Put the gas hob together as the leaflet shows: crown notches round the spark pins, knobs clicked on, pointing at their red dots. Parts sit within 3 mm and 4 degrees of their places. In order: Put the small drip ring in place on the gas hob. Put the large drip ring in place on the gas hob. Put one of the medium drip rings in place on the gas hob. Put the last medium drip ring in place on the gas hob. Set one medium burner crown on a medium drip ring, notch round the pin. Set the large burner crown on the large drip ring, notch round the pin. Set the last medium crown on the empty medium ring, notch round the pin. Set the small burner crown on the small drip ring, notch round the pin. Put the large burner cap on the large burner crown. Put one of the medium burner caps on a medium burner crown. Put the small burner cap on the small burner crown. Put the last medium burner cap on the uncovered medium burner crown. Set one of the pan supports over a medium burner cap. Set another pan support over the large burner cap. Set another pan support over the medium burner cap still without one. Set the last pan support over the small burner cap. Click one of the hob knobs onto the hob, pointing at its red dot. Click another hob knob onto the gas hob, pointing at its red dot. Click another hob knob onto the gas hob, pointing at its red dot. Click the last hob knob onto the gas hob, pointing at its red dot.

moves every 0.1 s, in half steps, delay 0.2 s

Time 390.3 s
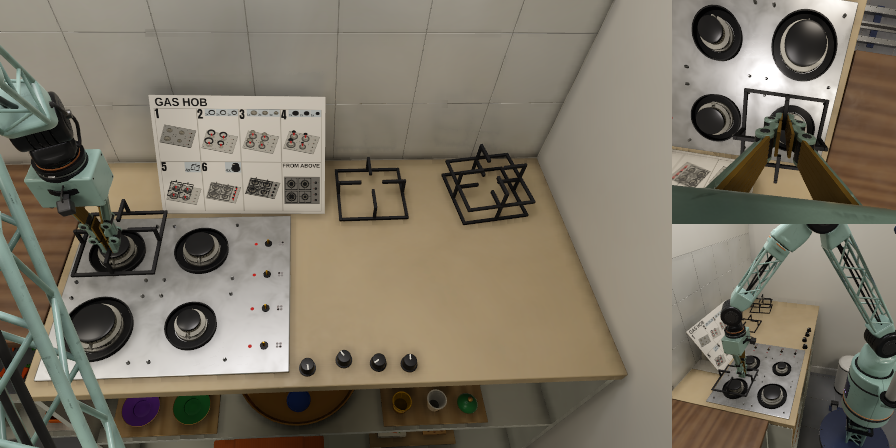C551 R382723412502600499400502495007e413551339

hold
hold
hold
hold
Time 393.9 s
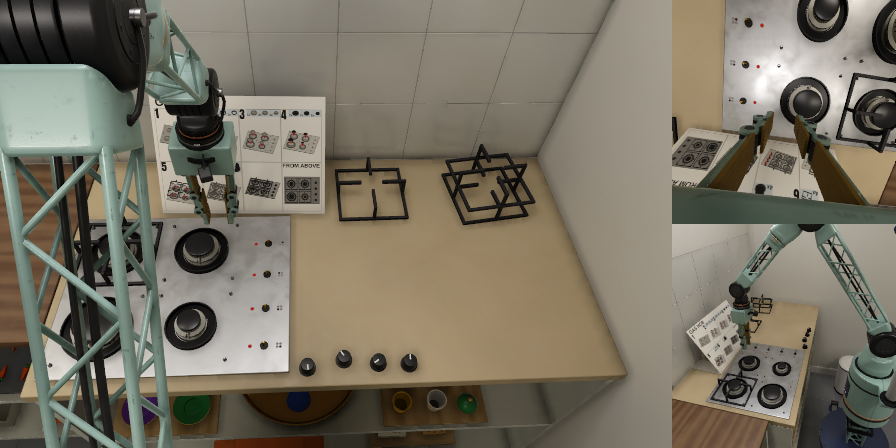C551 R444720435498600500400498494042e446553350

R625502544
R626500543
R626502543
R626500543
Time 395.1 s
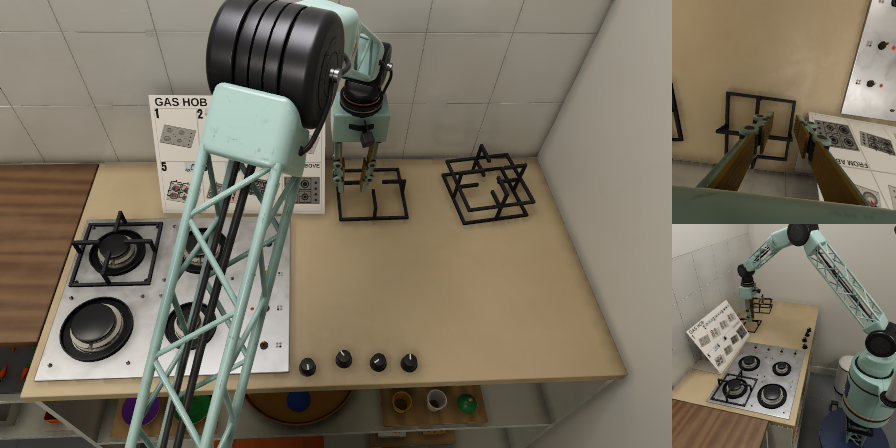C551 R522721462498600499400498494042e489574366

R534522513
R513514506
R503506503
hold
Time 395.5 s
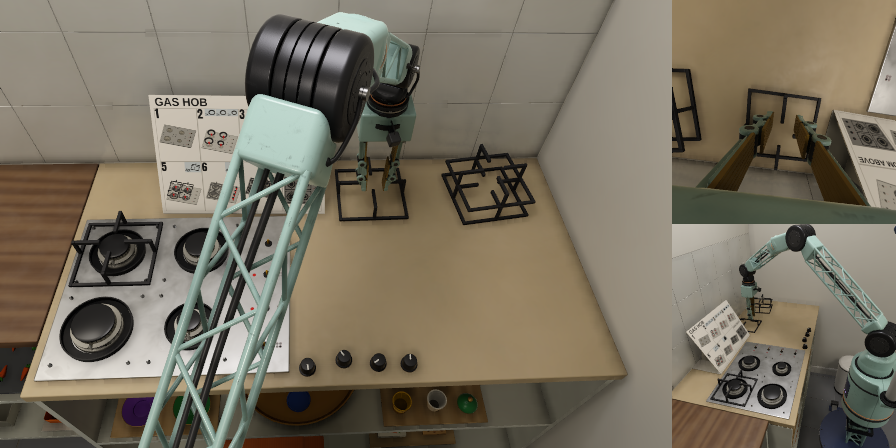C551 R534725466499600499400499494042e498582371

hold
R499510502
R498518499
R498532499
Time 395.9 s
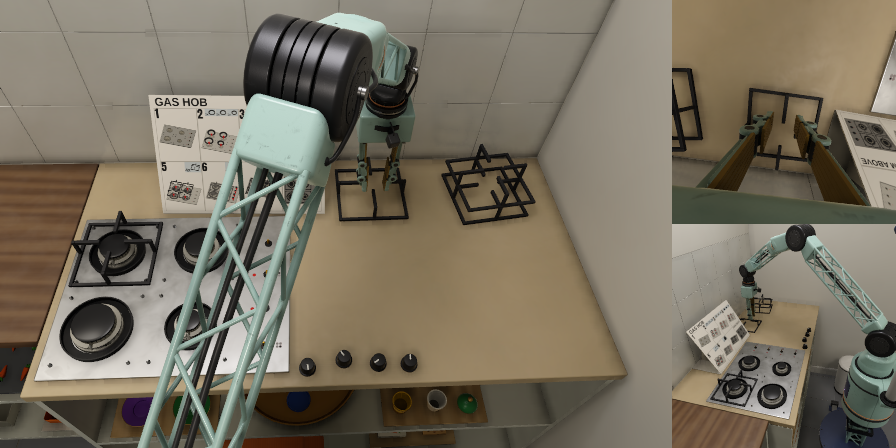C551 R534725466500600500400500494042e497582371

R500538500500498500500
R500536503
R500524500500500500460
R498510499500500500460
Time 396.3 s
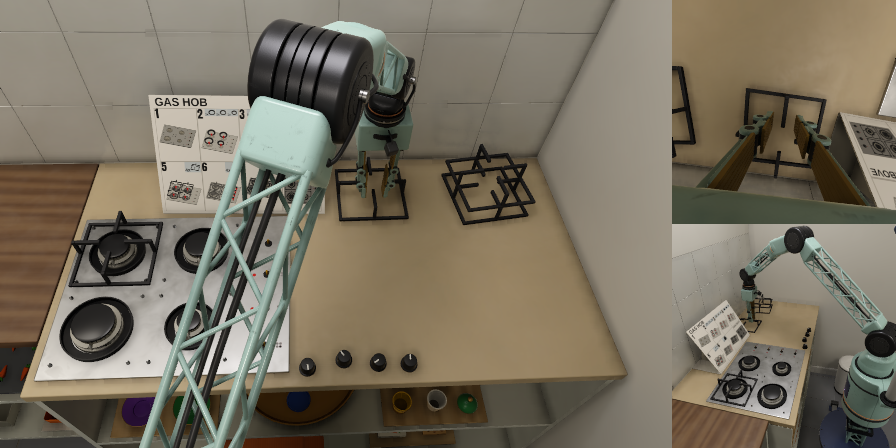C551 R534732466500600500400500493042e498584373

R500506500500500500460
R500502500500500500463
hold
R500500500
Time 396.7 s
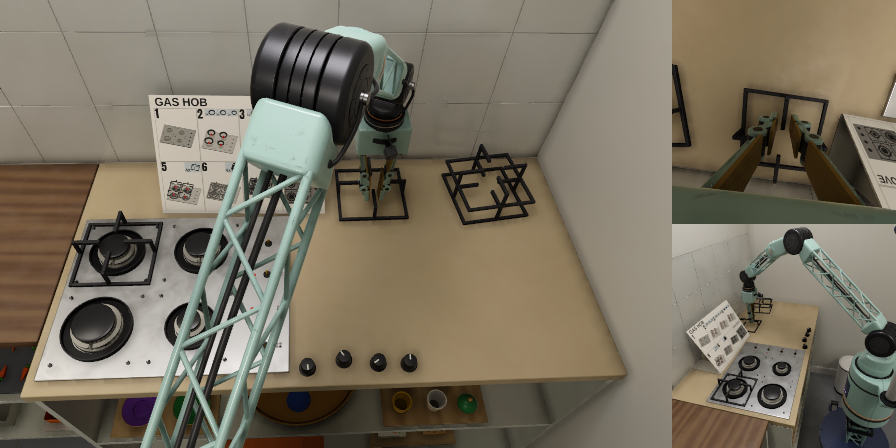C551 R534735466500600500400500493016e498586374

hold
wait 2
R500486500
R500466500
R501432498
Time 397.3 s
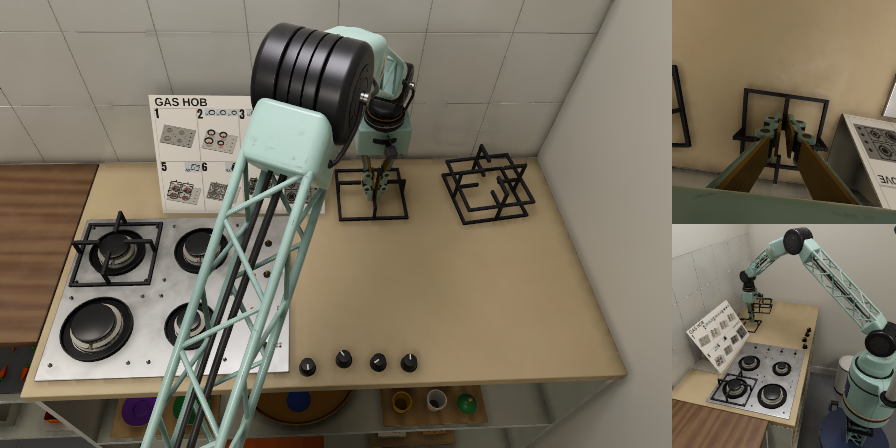C551 R534735466500600500400500493007e498586374

R505402494
R515386479
R524394462
R533428444
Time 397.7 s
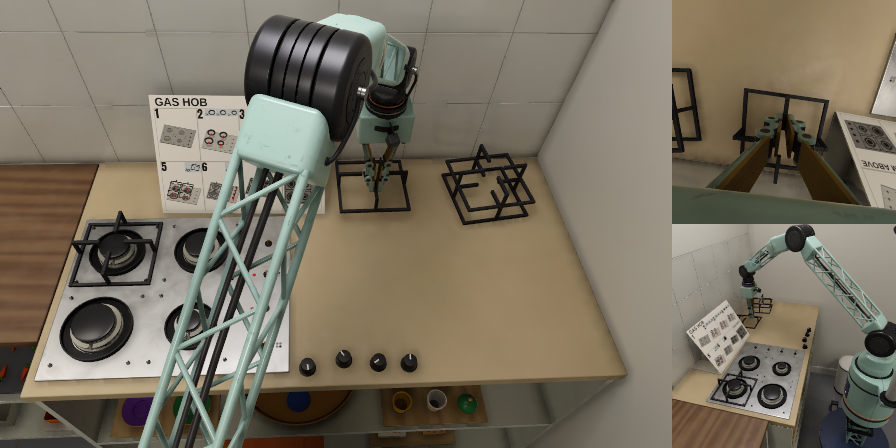C551 R534723466500600499400500493007e497581370

R533464429
R511488412
R474494400
R434494401
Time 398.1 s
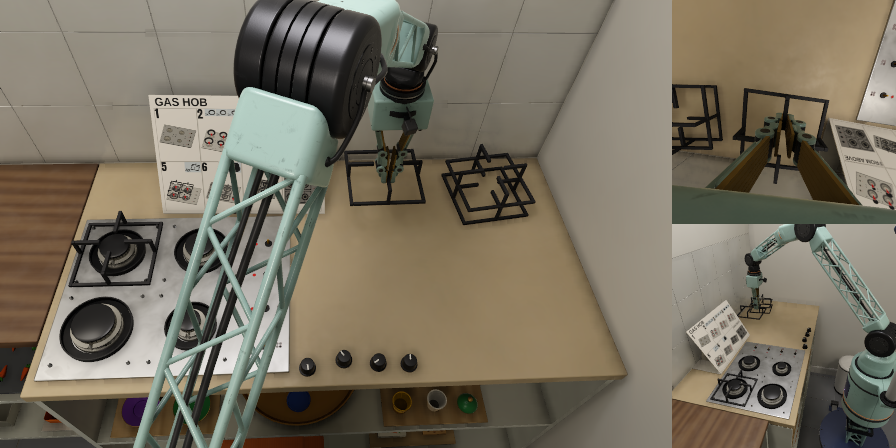C551 R540708455500600500400500493007e498569358

R409494406
R393496416
R385496422496500502500
R380496431
